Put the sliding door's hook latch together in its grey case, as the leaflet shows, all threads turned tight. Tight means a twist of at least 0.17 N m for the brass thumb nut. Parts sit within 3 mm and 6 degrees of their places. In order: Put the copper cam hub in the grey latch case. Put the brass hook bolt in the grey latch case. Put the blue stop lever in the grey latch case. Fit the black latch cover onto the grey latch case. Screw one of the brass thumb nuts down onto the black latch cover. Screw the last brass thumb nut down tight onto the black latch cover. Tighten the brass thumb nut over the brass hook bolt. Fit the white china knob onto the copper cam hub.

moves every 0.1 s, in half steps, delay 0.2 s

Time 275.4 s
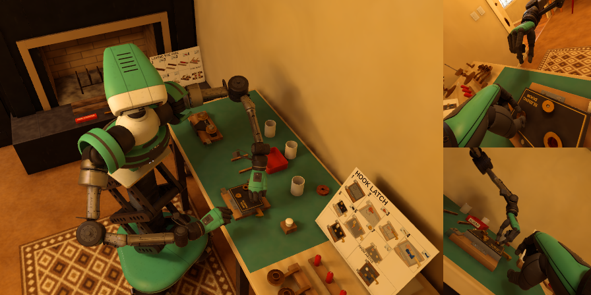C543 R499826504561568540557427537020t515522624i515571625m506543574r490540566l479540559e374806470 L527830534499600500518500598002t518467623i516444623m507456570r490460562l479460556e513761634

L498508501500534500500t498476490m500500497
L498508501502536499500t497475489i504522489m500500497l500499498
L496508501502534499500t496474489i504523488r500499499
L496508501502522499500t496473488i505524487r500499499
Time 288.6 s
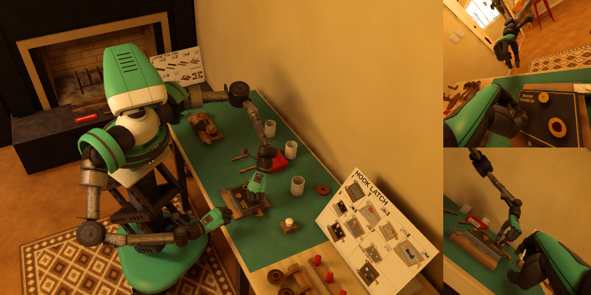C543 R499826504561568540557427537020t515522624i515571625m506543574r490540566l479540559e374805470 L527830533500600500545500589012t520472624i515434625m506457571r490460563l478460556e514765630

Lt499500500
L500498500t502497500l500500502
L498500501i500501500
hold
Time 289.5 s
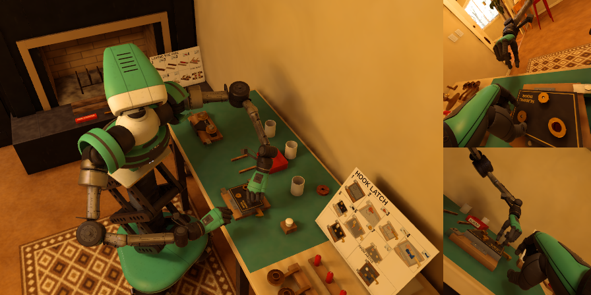C543 R499826504561568540557427537020t515522624i515571625m506543574r490540566l479540559e374805470 L527830533500600500545500589022t514479624i515427626m506457574r490460566l479461559e514765630

L500446500
L500448500
L500466500
hold
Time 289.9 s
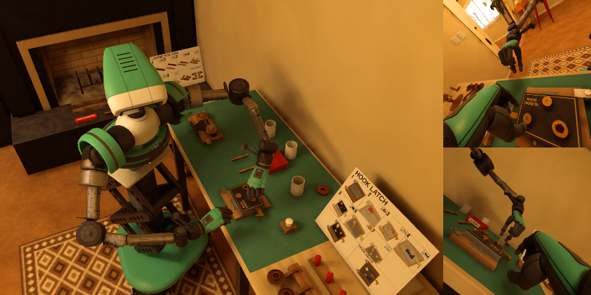C543 R499826504561568540557427537020t515522624i515571625m506543574r490540566l479540559e374805470 L527820533500600500545500589022t514479624i515427626m506457574r490460566l479461559e514761631

hold
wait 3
Lt500503501i500496501m500500505
Lt500513502i501485502m499495522
Lt500525501i504477501m498473544
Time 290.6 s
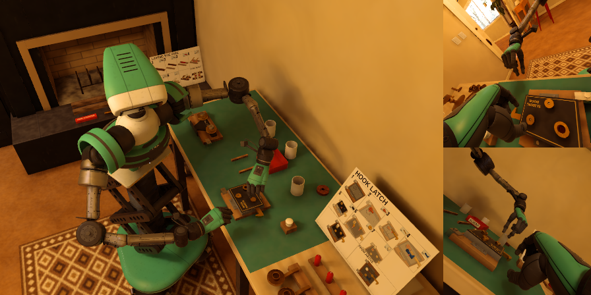C543 R499826504561568540557427537020t515522624i515571625m506543574r490540566l479540559e374805470 L527819533500600500545500589022t514479624i515427626m506457574r490460566l479461559e514760631

Lt501528498i506477499m498449545
Lt501521496i506482496m501449528
Lt501511497i505490497m502461508
Li503494498m502480500
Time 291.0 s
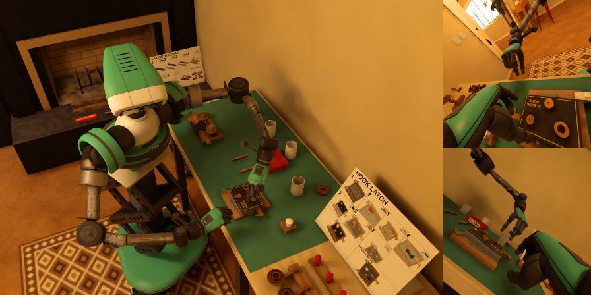C543 R499826504561568540557427537020t515522624i515571625m506543574r490540566l479540559e374805470 L527819533500600500545500589078t515505625i520402626m504423623r490460566l479461559e514760631

hold
hold
L507494496500496500500t500492502i501500500m500503500
L515488489500490500500t500487502i501506500m500509500
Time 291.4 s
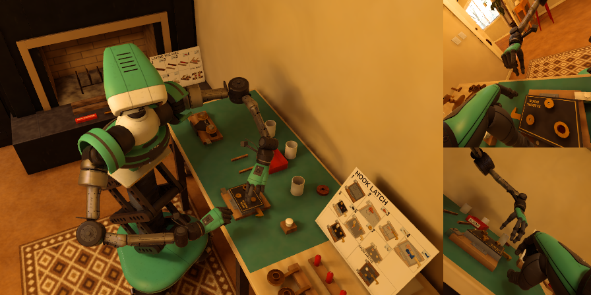C543 R499826504561568540557427537020t515522624i515571625m506543574r490540566l479540559e374805470 L527819533500600500545500589096t515512623i523398625m506394625r490460566l479461559e514760631

L527488478500482500500t500484501i500510500m500512500
L536492469500476500500t499488500m500512500
L542496463499470498500t499490499i500509499m500512500e502480470
L548498461499464498500t500489500i500511500m500512500
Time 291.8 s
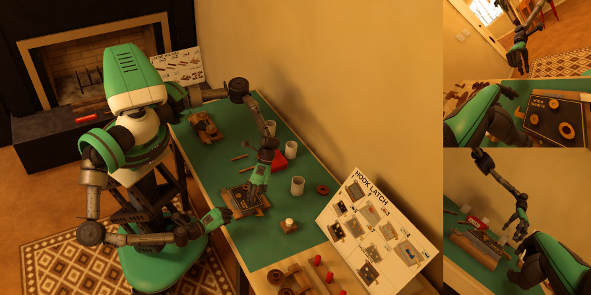C543 R499826504561568540557427537020t515522624i515571625m506543574r490540566l479540559e374805470 L531817530500600500537500593078t516498625i524406626m506404625r490460566l479461559e514760628

L546500461499458498500t500492500i500511500m500512500
L545500464500456500500t500494500i500505500m500505500
L545500464500456500500t500497500i500505500m500505500
L545502464499456498500t500497500i500502500m500502500
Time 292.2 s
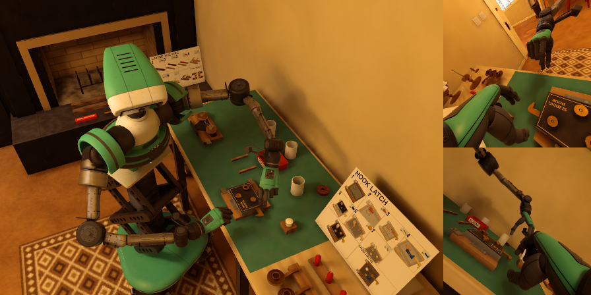C543 R499826504561568540557427537020t515522624i515571625m506543574r490540566l479540559e374806470 L540816523500600500512500599053t515487624i523418626m506418625r490460566l479461559e514757622

L542504463499456498500t501484498i499508499m500508498r500500498l500500498
L543504464499456498500t500497500i500502500m500502500r499500500l501500500e494472458
L543506464499458498500t500503500r500500501l500500501e492470450
L545510464499458498500r500500501l500500501e490478446
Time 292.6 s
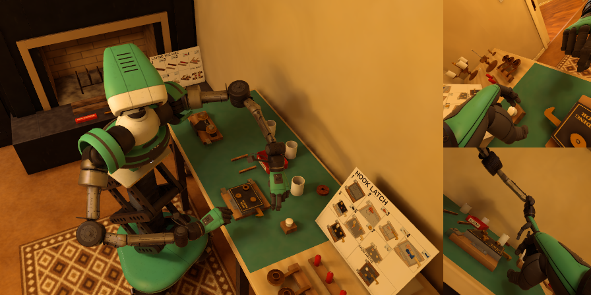C543 R499826504561568540557427537020t515522624i515571625m506543574r490540566l479540559e374806470 L548816516500600500485500599045t515482624i523422625m506422625r490460566l479461559e514755616

L544516462499458498500
L543524464502460499500m500499500
L536530469502466499500
L527538478499474498500
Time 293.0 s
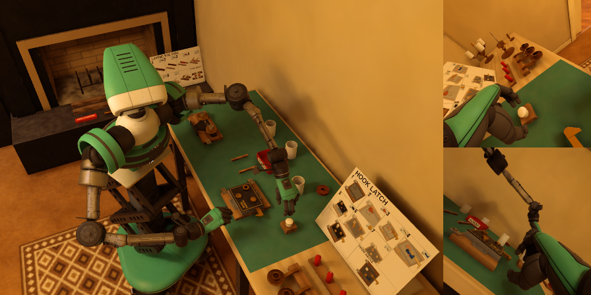C543 R499826504561568540557427537020t515522624i515571625m506543574r490540566l479540559e374806470 L558818508500600500454500589046t515484624i523423626m506423625r490460566l479461559e512753602

L516536486499482498500
L509528495499488498500
L503516497
hold
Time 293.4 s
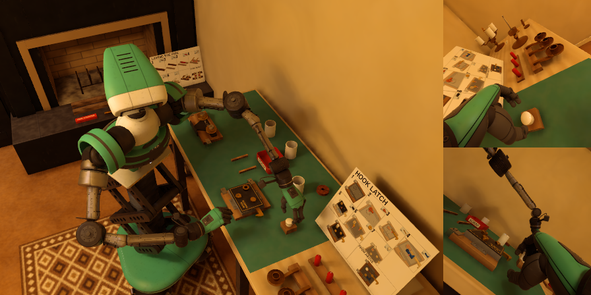C543 R499826504561568540557427537020t515522624i515571625m506543574r490540566l479540559e374806470 L563824504500600500439500580047t515484624i523423626m506422625r490460566l479461559e510756595

hold
hold
hold
L499516503500498500500
L497528505
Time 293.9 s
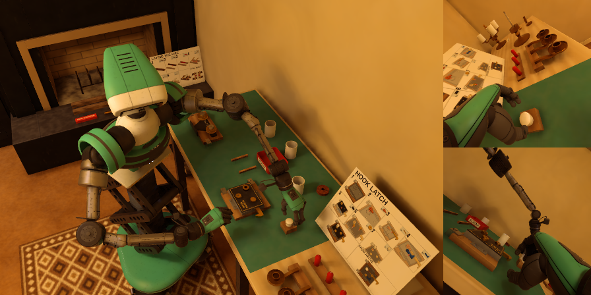C543 R499826504561568540557427537020t515522624i515571625m506543574r490540566l479540559e374806470 L563825503500600500438500579047t515484624i523423626m506422625r490460566l479461559e510756595

L497538505501498502500e503514501
L499534504501498502500e501514504
L501522502500498500500e501506502
Le501496502
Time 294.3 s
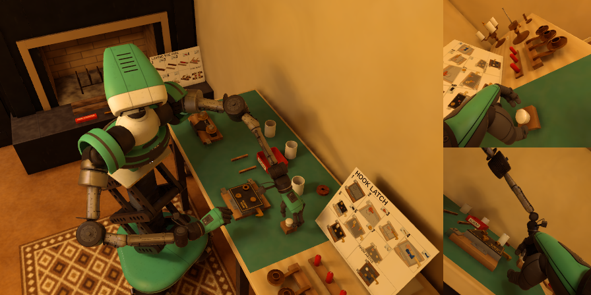C543 R499826504561568540557427537020t515522624i515571625m506543574r490540566l479540559e374806470 L563831504499600500437499578047t515484624i523423626m506422625r490460566l479461559e510760595

hold
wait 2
L498502501t500497500i500503500m500503500
L498502501500498500500t500495500i500505500m500505500
Li500505500m500505500
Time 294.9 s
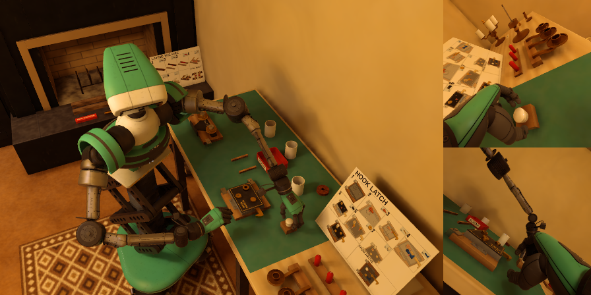C543 R499826504561568540557427537020t515522624i515571625m506543574r490540566l479540559e374806470 L563832504500600500437500577047t515484624i523423626m506422625r490460566l479461559e510760595

Lt500496500i500505500m500505500
Lt500496500i500505500m500505500
Li500505500m500505500
Lt500496500i500506500m500505500
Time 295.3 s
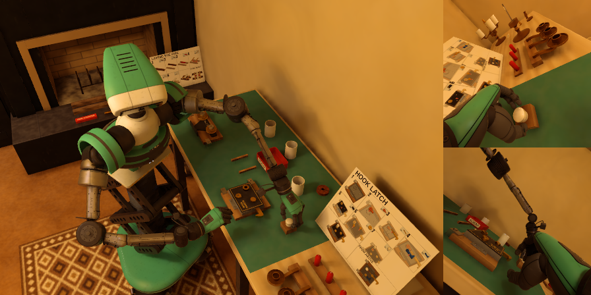C543 R499826504561568540557427537020t515522624i515571625m506543574r490540566l479540559e374805470 L563832504500600500436500577036t515479624i523429626m506428625r490460566l479461559e510760595

Lt500496500i500506500m500505500
Lt500496500i500506500m500505500
Lt500499500i500501500m500501500
Lt500493499i500503499m500502499r500500499l500500499
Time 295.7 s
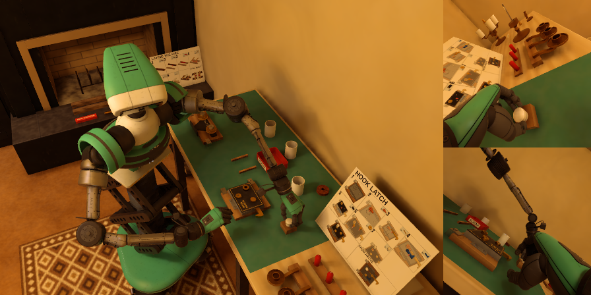C543 R499826504561568540557427537020t515522624i515571625m506543574r490540566l479540559e374805470 L563832504500600500436500577027t515476624i524435626m506434626r490460566l479461559e510760595

Lt501486497i499505498m500505498r500500497l501500497
Lt501482495i499508497m500508497
Lt502483495r500500497
Lt502482495i499510497m500510496r500500497l501500498
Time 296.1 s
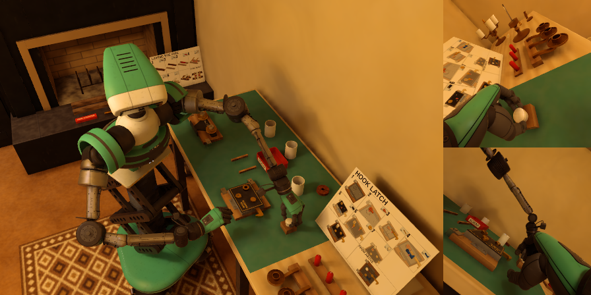C543 R499826504561568540557427537020t515522624i515571625m506543574r490540566l479540559e374805470 L563832504500600500436500577024t515475624i524436626m506434625r490460564l479461558e510760595

L500498500t502483496l501500498
L500486500r500500497l500500498
L500470500r500500497l500500498
L500454500
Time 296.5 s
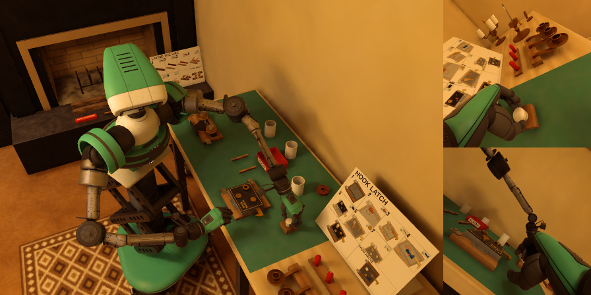C543 R499826504561568540557427537020t515522624i515571625m506543574r490540566l479540559e374806470 L563832504500600500436500577023t515474624i524437625m507435625r490460561l479461555e510759595

L496446506t502482495m499509497r500499497l500499498
L475442527
L452446552
L433464575500502500500r500499499l500499499
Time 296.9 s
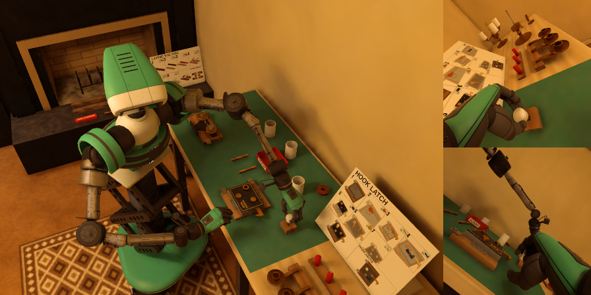C543 R499826504561568540557427537020t515522624i515571625m506543574r490540566l479540559e374806470 L562822505500600500436500577023t515475624i524437625m506435625r490460558l479460553e511753599

L420482588501502502500e505464614
L414496594e502490620
L413500593501502502500t503482495r499499499l500499499e495502618
L413504593e486502610
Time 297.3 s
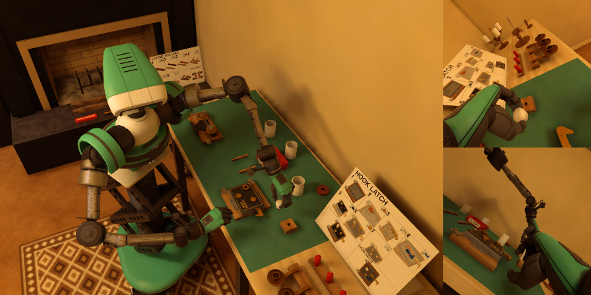C543 R499826504561568540557427537020t515522624i515571625m506543574r490540566l479540559e374805470 L551816518501600500437501577023t515474624i524437625m506435625r490459557l478459552e512746615

L413504593e479508608
L416506589503502501500e476524605
L423510585e473534596
L440518567
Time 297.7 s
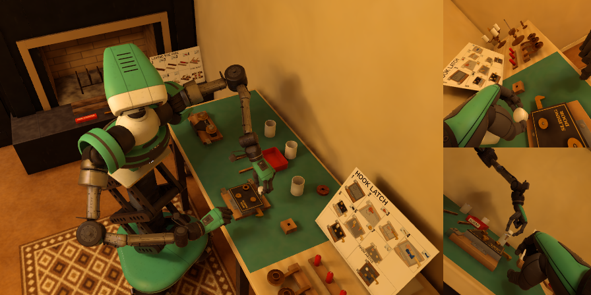C543 R499826504561568540557427537020t515522624i515571625m506543574r490540566l479540559e374806470 L532815538501600499437501578023t516474624i524437625m506435625r490458556l478458551e509749643

L460520543
L479518520
L492510507
hold
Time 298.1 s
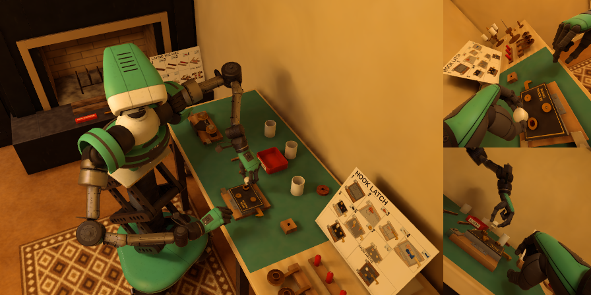C543 R499826504561568540557427537020t515522624i515571625m506543574r490540566l479540559e374805470 L522817550501600500438501578023t516474624i524437625m506435625r490458556l478458551e506753653

hold
hold
hold
hold
L500504500
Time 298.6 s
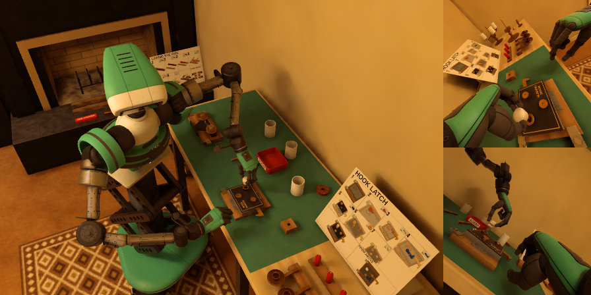C543 R499826504561568540557427537020t515522624i515571625m506543574r490540566l479540559e374805470 L521818550500600500438500578023t516474624i524437625m506435625r490458556l478458551e506754653

L501508502
L501512502
L501514502
L500514500
L500512500
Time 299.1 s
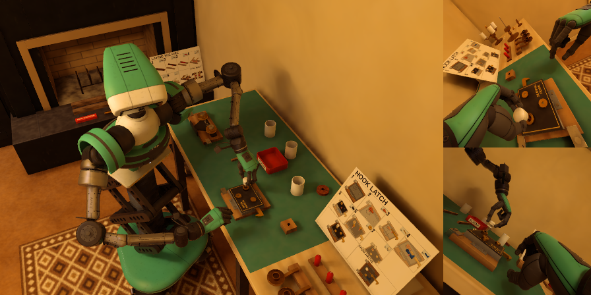C543 R499826504561568540557427537020t515522624i515571625m506543574r490540566l479540559e374805470 L521820551500600500438500578023t516474624i524437625m506435625r490458556l478458551e506754653

L500512500
L500514500
L500514500
L498514501
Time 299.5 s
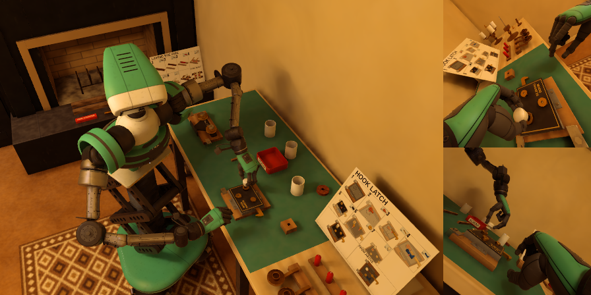C543 R499826504561568540557427537020t515522624i515571625m506543574r490540566l479540559e374805470 L521822551500600500438500578023t516474624i524437625m506435625r490458556l478458551e506755653

L498512501
L498514501e497512505
L500514500
L500514500
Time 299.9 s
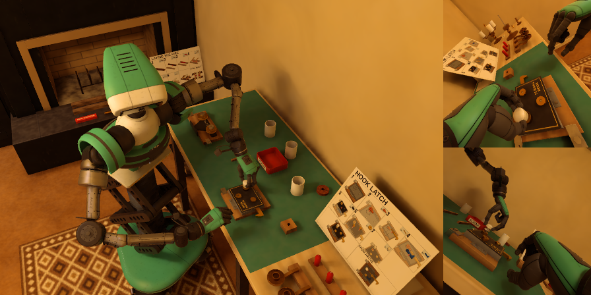C543 R499826504561568540557427537020t515522624i515571625m506543574r490540566l479540559e374805470 L521824551500600500438500578023t516474624i524437625m506435625r490458556l478458551e506756653

L500512500498500501500
L500512500
L500512500
L500502500
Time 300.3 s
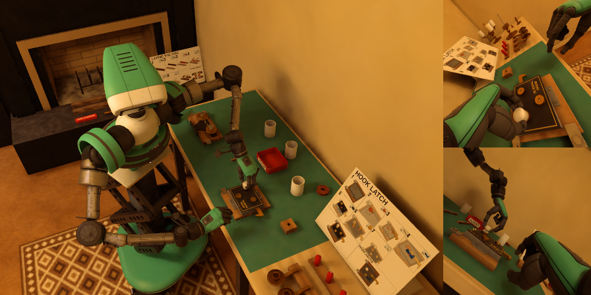C543 R499826504561568540557427537020t515522624i515571625m506543574r490540566l479540559e374805470 L521826551500600500438500578023t516475624i524437625m506435625r490458556l478458551e506758653

hold
hold
hold
hold
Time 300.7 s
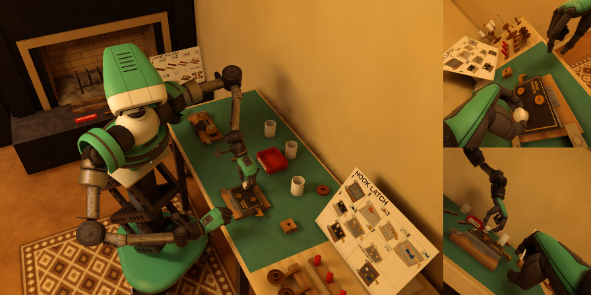C543 R499826504561568540557427537020t515522624i515571625m506543574r490540566l479540559e374805470 L521826551500600500438500578023t516474624i524437625m506436625r490458556l478458551e506758653

hold
R486492503495502504500 Lt500486497i498507499m500506498r500499500
R475480506487502506500 Lt500495499i499502499m500502499
R469472508484504510500 Lt500501500i500499500m500499500r500501500
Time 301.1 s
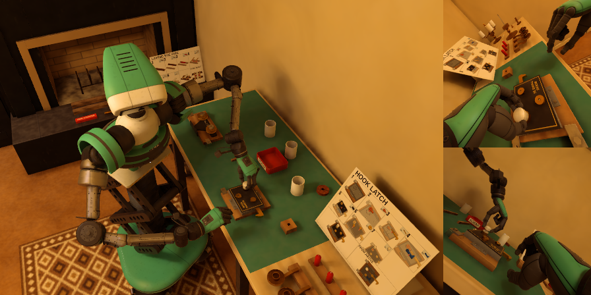C543 R498826504561569539558428538020t515522624i515571625m506543574r490540566l479540559e374804469 L521826551500600500438500578023t516474624i524437625m506435625r490458556l478458551e506758653

R469474508482504510500 L500500500t500501500m500499500r500501500
R469474508482504510500 L500482500t500502500i500498500m500498500
R467474509484502510500 L500456500499500498500t500502500i500498500m500498500
R467474509484502510500 L500424500490500491500t500505500i500493500m500493500r500500501l500501501
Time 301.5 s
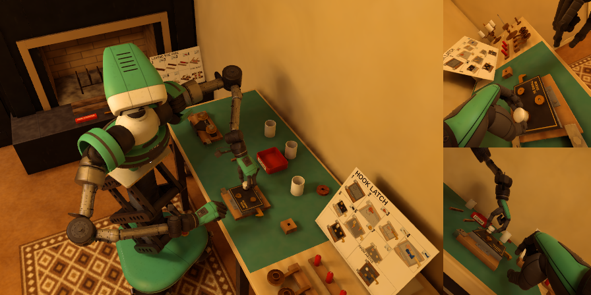C543 R492820506557577528564437544020t515522624i515571625m506543574r490540566l479540559e369791463 L521825551500600500438500578028t516477625i524435626m506433626r490459556l478458551e506758653

R466474507484504510500e487410479 L501404504480500484500t500507500i500490500m500491500r500501504
R468472506484504510500e489414485 L514400510466500474500t499505500l501502505
R469474508485504511500e487430492 L530410513454500465500t499502500r500501507l501501504
R469474508485504511500e482448498 L552428516446500459500l501501506
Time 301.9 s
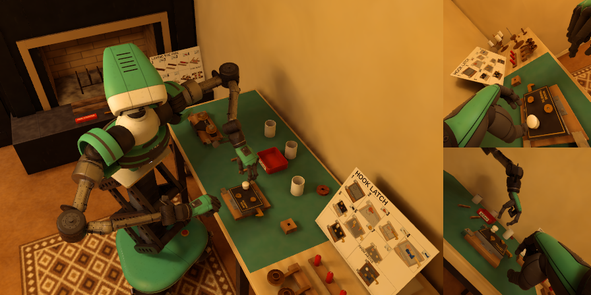C543 R486816507553582519568445549020t515522624i515571625m506543574r490540566l479540559e367779460 L521809551508599491438512578040t516482625i524427626m506426626r490459558l478459552e503757658

R471474508484504510500 L566450520446500459500r500500504
R475478506486502509500 L570474521454500465500r500500502l500501503
R479484505488502508500 L570490519463500470500r500500502l500500502
R481484506490502508500 L570500519468500475500
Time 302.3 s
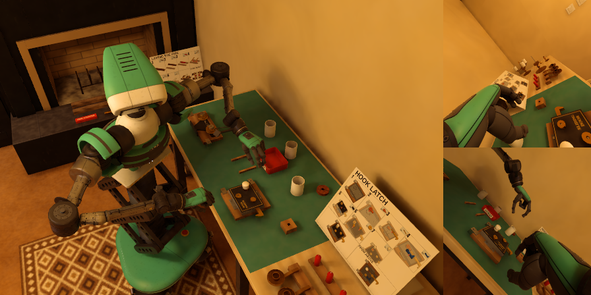C543 R480810508548587509572455552020t515522624i515571625m506543574r490540566l479540559e363769459 L533795553533584458447554566044t515483625i524424625m506424626r490460564l479461558e492764673

R477480508488504508500 L584500529474500479500
R473476509486504509500 L595500544480500484500
R470476510484504510500 L555508570489500491500
R470476510484504510500 L498520587
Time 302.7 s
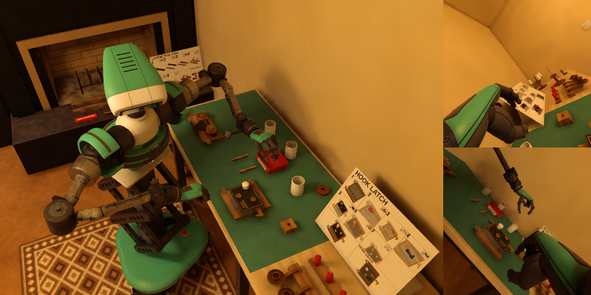C543 R475806509543590501576463554020t515522624i515571625m506543574r490540566l479540559e361766459 L549792558546568442458574553044t515483625i524424625m506424626r490460566l478461560e487768677

R477484508489502506500 L476534573
L491544541
L504538513
hold
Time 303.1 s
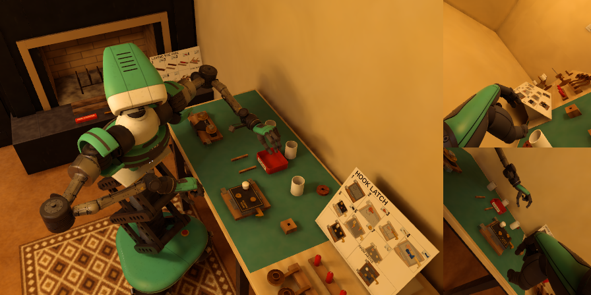C543 R469801511539592492578472555020t515522624i515571625m506543574r490540566l479540559e359764459 L551796572547564440460576551044t515483625i524424625m506424626r490460566l478461560e475775684

hold
hold
hold
hold
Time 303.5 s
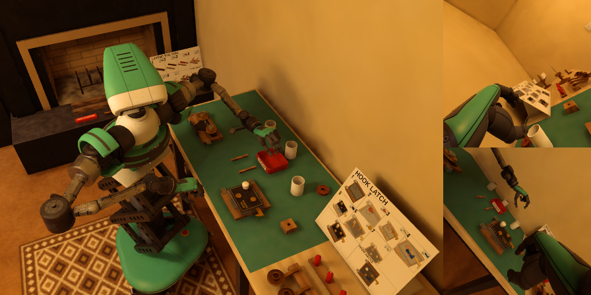C543 R470802510539592492578472556020t515522624i515571625m506543574r490540566l479540559e359764459 L551799573547565440460576551044t515483625i524424625m506424626r490460566l478461560e473779684

hold
L504510499
hold
hold
hold
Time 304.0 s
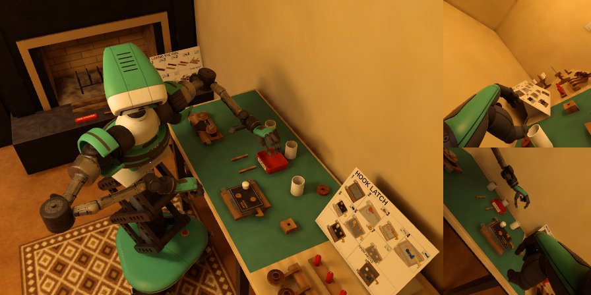C543 R470802510539592492578472556020t515522624i515571625m506543574r490540566l479540559e359764459 L551799573547565440460576551044t515483625i524424625m506424626r490460566l478461560e473779684

hold
hold
hold
hold
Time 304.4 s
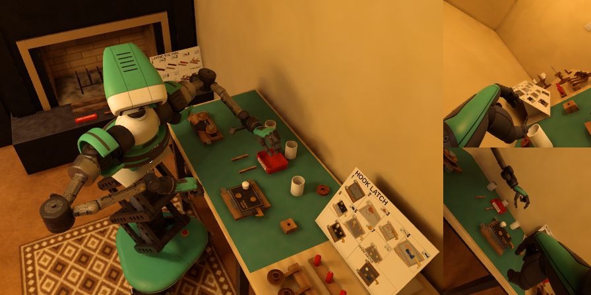C543 R470802510539592492578472556020t515522624i515571625m506543574r490540566l479540559e359764459 L552799573547565440460576551044t515483625i524424625m506424626r490460566l478461560e473779684

hold
hold
hold
hold
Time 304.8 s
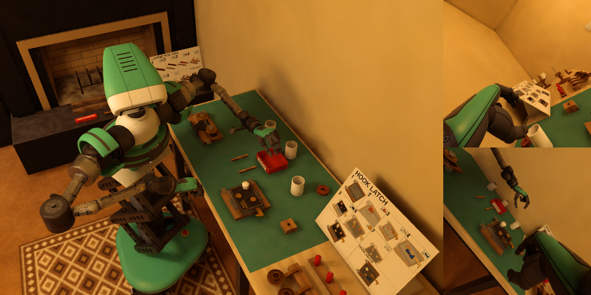C543 R470802510539592492578472556020t515522624i515571625m506543574r490540566l479540559e359764459 L552799573547565440460576551044t515483625i524424625m506424626r490460566l478461560e473779684

done
